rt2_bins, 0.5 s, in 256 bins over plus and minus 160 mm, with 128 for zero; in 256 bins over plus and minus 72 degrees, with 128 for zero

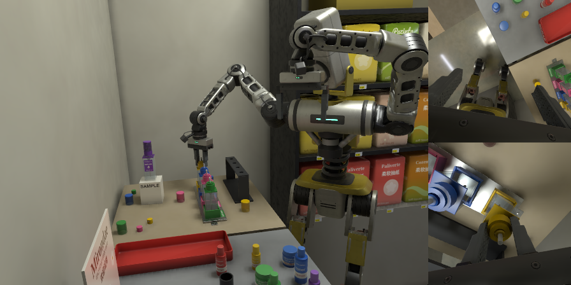R 142 -533 951, -1 0 -100, -11 -99 0, 34. L 404 -9 1237, 0 0 -100, 0 -100 0, 110. Base. Camera 1290 244 1395, -83 -51 -24, -51 86 -5

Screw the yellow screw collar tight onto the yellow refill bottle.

0 128 128 128 128 128 169 151 128 128 128 128 128 128 0 128 128 128
